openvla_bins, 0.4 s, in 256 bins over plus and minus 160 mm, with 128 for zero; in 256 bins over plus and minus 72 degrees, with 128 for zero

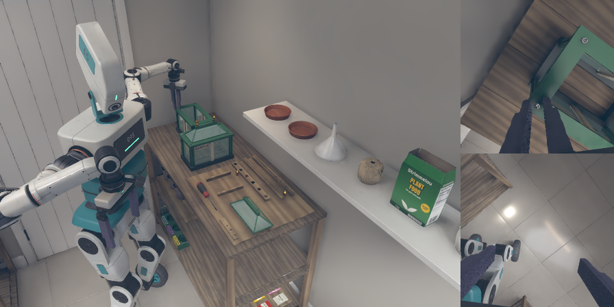R -331 231 1118, 0 83 56, -32 53 -79, 128. L -323 -288 2188, 1 84 54, 95 16 -27, 18. Base. Camera 1159, 0 -83 -56

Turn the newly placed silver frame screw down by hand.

128 128 128 128 128 128 255 129 128 128 127 83 99 0 128 128 128
